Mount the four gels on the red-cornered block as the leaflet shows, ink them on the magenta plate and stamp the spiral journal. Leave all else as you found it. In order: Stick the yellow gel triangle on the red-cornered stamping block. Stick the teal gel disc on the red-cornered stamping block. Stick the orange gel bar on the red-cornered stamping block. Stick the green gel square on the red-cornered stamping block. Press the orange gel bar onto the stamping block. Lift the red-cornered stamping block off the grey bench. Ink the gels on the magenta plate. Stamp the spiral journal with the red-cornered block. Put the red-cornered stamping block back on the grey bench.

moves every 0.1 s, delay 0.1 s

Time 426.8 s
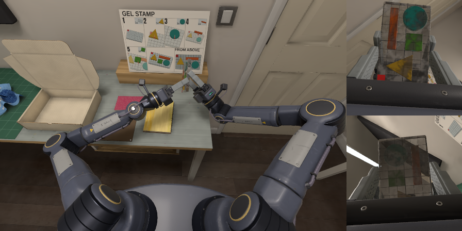C553 R510608380430446547485576563076e601593313 L509613374585477548515424437085e389642314

hold
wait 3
L494498499
L486496498
R499499499 L473493498
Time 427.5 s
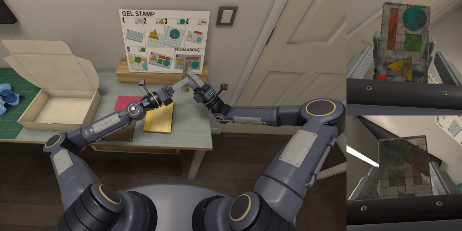C553 R510608380430446547485576564076e601593313 L508613374585477548515424437094e389642314

R497500499501500499500 L463491497
R491504500502499495500 L456483497
R484508501503498491500 L454476497
R477512502504497487500 L455468497e482492476
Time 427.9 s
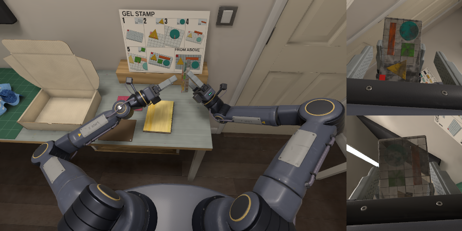C553 R508609380429448546486575564076e600593314 L495609374585477548515424437094e381642305

R473515503504497484500 L456464497e485492479
R471516503505497483500 L455461497
R472517503505497483500 L456462497501500501500e489492483
R472517503504497483500 L460464497e493495488
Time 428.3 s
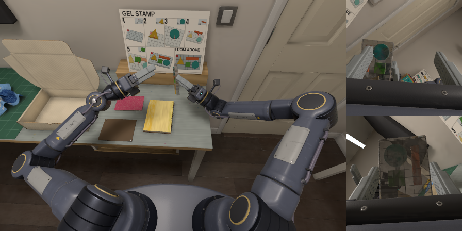C553 R498615382417461540499573568076e594590318 L476595373585477548515424437094e374637295

R473517504504497483500 L464468498
R472517503505497483500 L475477498
R474516503505497483500 L486487498
R474516503505497483500 L495494499
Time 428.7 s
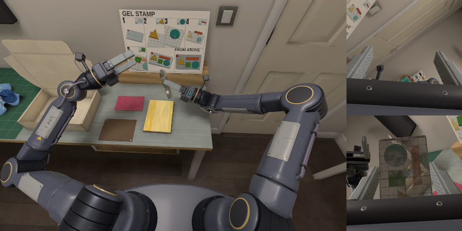C553 R486622383408480534513567573076e586586321 L462582373585477548516425436094e371635290

R473517503504496483500
R473518504504497483500 L501499499
R474517504505497483500
R475516503505497483500
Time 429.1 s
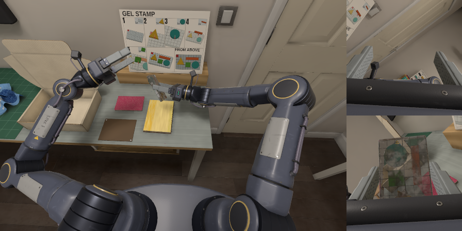C553 R477629385404498529523559578076e576582324 L460581373585477548516425436094e371635290

R475516503505497483500
R475517504505497483500
R475517504505497483500
R475517504505497483500
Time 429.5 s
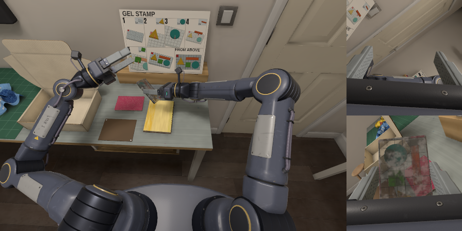C553 R465637387406522525533545583076e564577326 L460581373585477548515425436094e371635290

R476516504505497483500
R476516504504497483500
R476516504504497483500
R476516504505497483500
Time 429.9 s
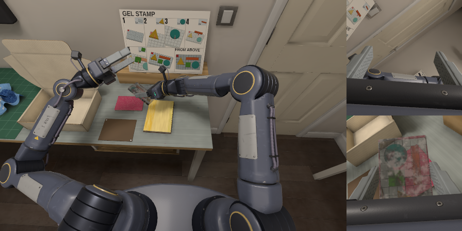C553 R454645390413543523538531587076e547574326 L460581373585477548515425436094e371635290

R477516504505497484500
R477516504505497484500
R477516504505497483500
R478514504505497484500
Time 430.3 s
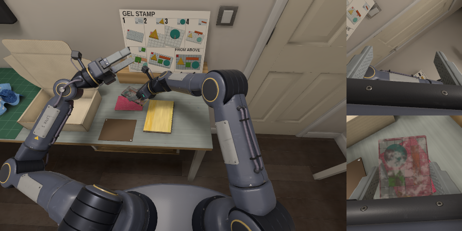C553 R444652392424561522539516591076e526574323 L460581373585477548515425436094e371635290

R480513504505497485500
R485510503504498489500
R490506501503499492500
R497502500
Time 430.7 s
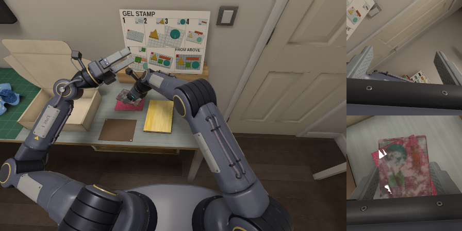C553 R436658394437574523537502593076e509580319 L460581373585477548515425436094e371635290

hold
R501499500500500500500
hold
hold
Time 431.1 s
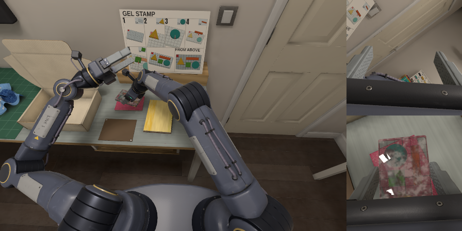C553 R435659394440576524537500593076e506581318 L460581373585477548515425436094e371635290

hold
hold
R502498499
R503497499 L502499499
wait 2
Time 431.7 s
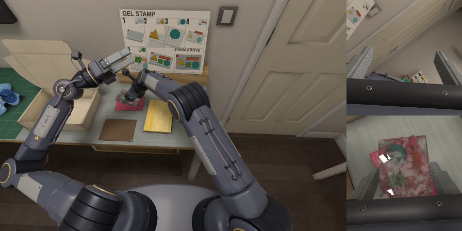C553 R435659394440576524537500593076e506581318 L460581373585477548515425436094e371635290

hold
R501506499
R500513499
R500518499
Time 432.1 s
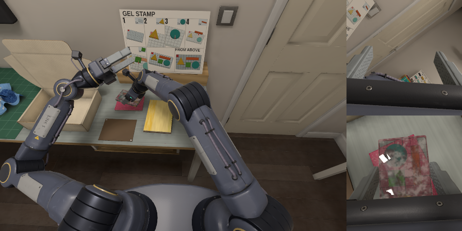C553 R435660394440576524537500593076e506581318 L461581373585477548515425436094e371635290

R500518498
R501515498
R501511499499500500500
R501507499
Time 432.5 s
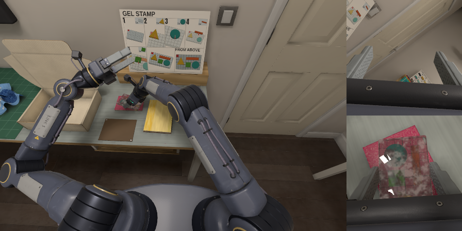C553 R435667394440576524537500593076e506586320 L461581373585477548515425436094e371635290

R501507499500500499500
hold
hold
R500508499500500500500
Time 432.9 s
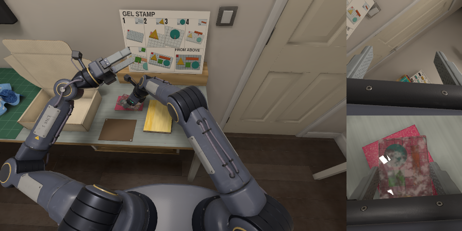C553 R434667394440576524537500593076e506587321 L460581373585477548515425436094e371635291

R500509499500500501500
R500510499
R500510499499500500500
R500511499498500498500
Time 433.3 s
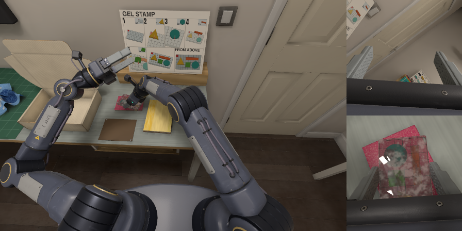C553 R434667395439576524537500593076e506587321 L460581373585477548515425436094e371635291

R500511499498500497500
R501511499498500496500
R501511499499500496500
R501511499500500497500
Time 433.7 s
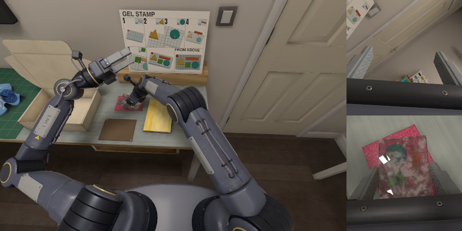C553 R434667395441577523537500593076e505587321 L460581373585477548515425436094e371635291

R501511499501500498500
R501510499 L501499499
R501509500501500499500
R501506499501500500500
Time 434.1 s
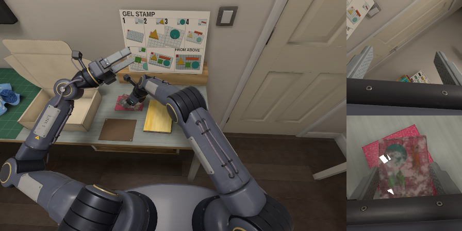C553 R434667395441577524537500593076e505587321 L460581373585477548515425436094e371635291

R501502499
R501495499500500501500
R502487498
R505477497500503501500
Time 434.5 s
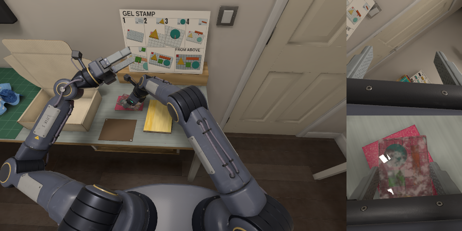C553 R435667394440577523537501593076e506586320 L461581373585477548515425436094e371635290

R510473494500506500500
R517480491501511500500
R524491487500516500500
R528498485500519500500
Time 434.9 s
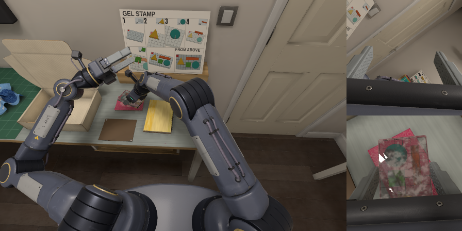C553 R439658392443576531547500588076e508576316 L461581372585477548515425436094e371634290

R530498485500520500500
R529498485500520500500 L501499499
R529499486500520500500
R530499486500520500500
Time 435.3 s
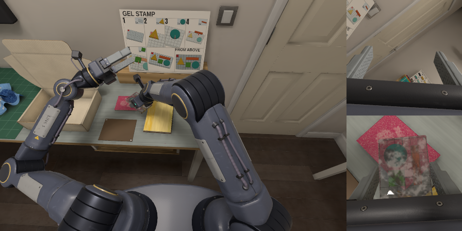C553 R451658386453576545570501571076e509564308 L461581373585477548515425436094e371635290

R530499485500520500500
R529498485500519500500
R529499485500519499500
R530499484500520499500
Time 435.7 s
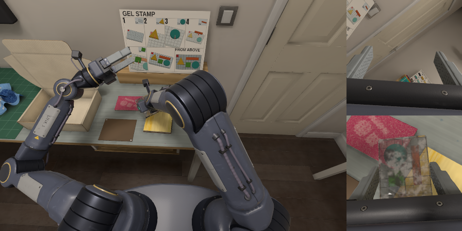C553 R461658381465576555585501552076e506558299 L461581373585477548515425436094e371634290

R530499483500520500500
R530499484500520500500
R530500485500519500500
R524499487500516499500
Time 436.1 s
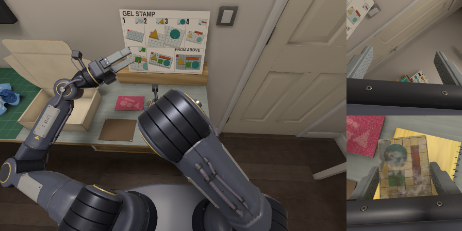C553 R473658375482576562596501526076e496556285 L461581373585477548515425436094e371635290

R519499490500512499500e468520467
R509498494500506500500e479515480
R504499498e491507493
Re497502499
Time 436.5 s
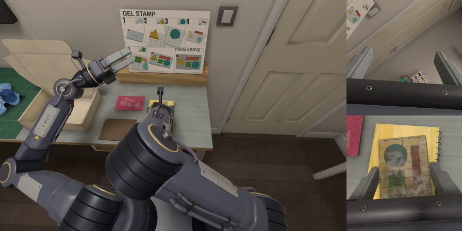C553 R481657371494576564600501509076e485562273 L461581373585477548515425436094e371634291

Re499502500
Re500501500
Re499501499
R501500499
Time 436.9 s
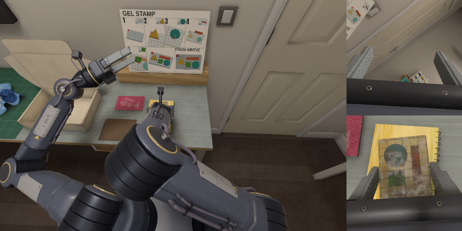C553 R481658371494576564600501509076e485562273 L461581373585477548515425436094e371634291

R501506499
R501512498501501500500
R501516498
R501517498
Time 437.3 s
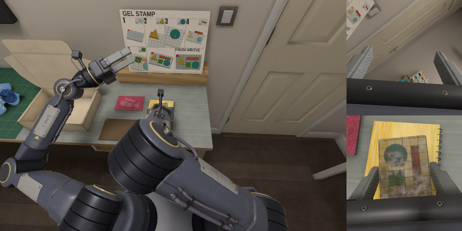C553 R481661371494576565600500509076e485562275 L461581373585477548515425436094e371634291

R501513499499500500500
R500510499
R500507499
R500507499
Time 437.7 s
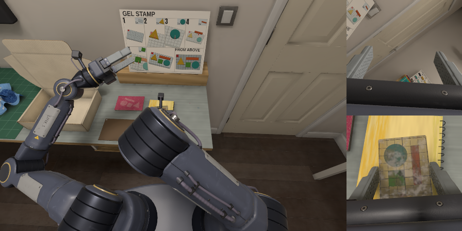C553 R481666371494576564600500508076e488562281 L461581373585477548515425436094e371634291

hold
hold
R501509499
R501509500501500500500
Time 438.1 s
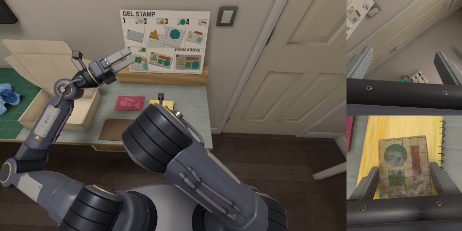C553 R481666371494576565600500508076e489561283 L461581373585477548515425436094e371635291

hold
R501510500498500500500
R501510499496500501500
R501511499495500501500
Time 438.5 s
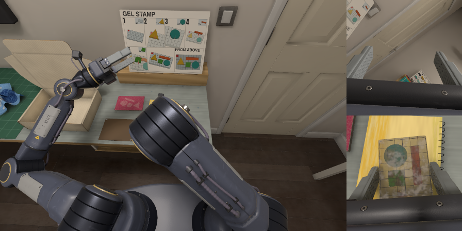C553 R481666372494575566600500508076e492560286 L461581373585477548515425436094e371635291

R502512499494500500500
R501511499495500498500e462533475
R501510499497500498500e470528480
R501510499499500498500
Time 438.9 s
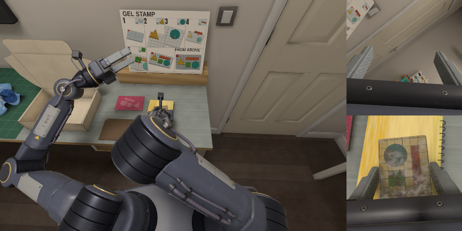C553 R481666372495577564600500508076e485565280 L460581373585477548515425436094e371635291

R502509499500500499500
R502508499
R502504499500500499500
R502499499501500500500
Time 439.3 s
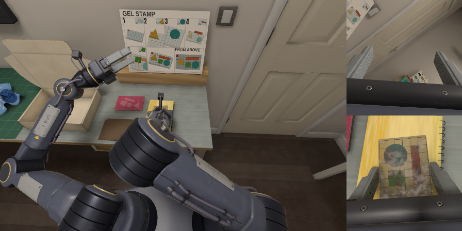C553 R481666371495576564600500508076e484565279 L460581373585477548515425436094e371634291

R501490498e485511481
R501480498501500501500e481512472 L502500499
R499472498502499505500e501492484 L504503498499501500500
R506475501503500509500e523473506 L509508499498502500500
